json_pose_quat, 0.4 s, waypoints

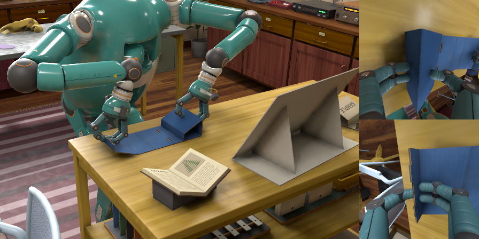R 351 -349 35, -10 -39 -91, 22 88 -41, 4, tips 0 -13 128, 12 8 129, -12 8 128. L 424 -55 34, -12 -50 -86, -22 -83 51, 35, tips 0 28 127, 12 -24 130, -12 -24 130. Base. Camera 1357 -1132 687, -61 68 -41, 74 67 1
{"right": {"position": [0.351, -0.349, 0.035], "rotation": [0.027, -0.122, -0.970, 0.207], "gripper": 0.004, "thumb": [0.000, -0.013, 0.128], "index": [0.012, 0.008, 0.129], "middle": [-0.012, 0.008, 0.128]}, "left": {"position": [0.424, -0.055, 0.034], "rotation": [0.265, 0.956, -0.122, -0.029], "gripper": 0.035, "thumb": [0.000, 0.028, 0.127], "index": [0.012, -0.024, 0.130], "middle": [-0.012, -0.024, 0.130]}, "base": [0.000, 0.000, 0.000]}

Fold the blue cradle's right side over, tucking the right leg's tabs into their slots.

{"right": {"position": [0.353, -0.344, 0.028], "rotation": [0.044, -0.113, -0.940, 0.318], "gripper": 0.000, "thumb": [0.000, -0.005, 0.125], "index": [0.012, 0.005, 0.128], "middle": [-0.012, 0.004, 0.127]}, "left": {"position": [0.424, -0.055, 0.026], "rotation": [0.260, 0.957, -0.122, -0.031], "gripper": 0.019, "thumb": [0.000, 0.023, 0.128], "index": [0.012, -0.022, 0.129], "middle": [-0.012, -0.022, 0.130]}, "base": [0.000, 0.000, 0.001]}
